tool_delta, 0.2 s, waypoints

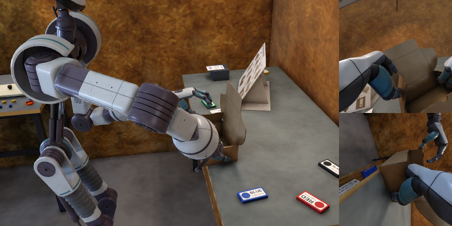R 187 915 1274, 63 73 27, -31 -8 95, 3, tips 22 49 152, 30 73 154, 7 71 155. L 104 780 1480, 70 70 -15, -71 70 -1, 54, tips 21 -21 152, 29 -96 154, 6 -96 154. Base. Camera 946, -3 47 88, 100 7 0

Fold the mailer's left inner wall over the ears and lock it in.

R507498507500498499497t503528488i499484493m500486493 L500502513492495513501t501501501i500500500 B500500500
